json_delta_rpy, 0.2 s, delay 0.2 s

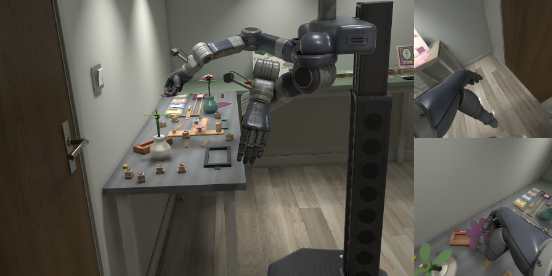R 650 -150 222, 38 31 -87, 65 -76 1, 6, tips 18 32 106, 18 61 108, 6 45 63, -10 43 57, -22 41 51. L 283 384 189, 30 -2 -96, 9 -99 4, 96, tips 15 12 123, 21 -106 124, 4 -106 125, -13 -107 122, -28 -104 102. Base. Camera 151 1458 589, 20 -93 -32, -98 -19 -6

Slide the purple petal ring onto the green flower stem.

{"right": {"position": {"x": 4.6, "y": 45.4, "z": 3.8}, "rotation": {"roll": 0.0, "pitch": -0.4, "yaw": 1.3}, "grip": 0.02}}
